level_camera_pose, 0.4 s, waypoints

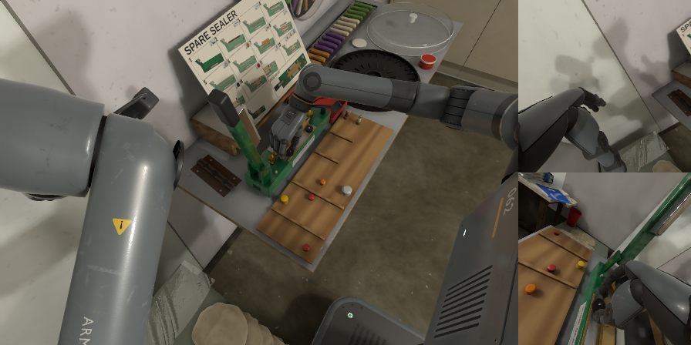R 33 726 558, -3 100 -4, -73 -5 -68, 18, tips 14 21 124, 25 68 125, 6 43 75, -13 40 67. L -245 349 209, 0 100 0, 85 0 -53, 96, tips 17 13 122, 29 -106 123, 6 -107 125, -18 -107 121. Base. Camera 1660, -6 83 56, 100 7 0
R508681390497600496427495432018t500500500i500500500m500500500r500500500 L439587302500600500585500447096t500500500i500500500m500500500r500500500 B500500500

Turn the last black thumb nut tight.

R510682394497600495427494432014t503504499
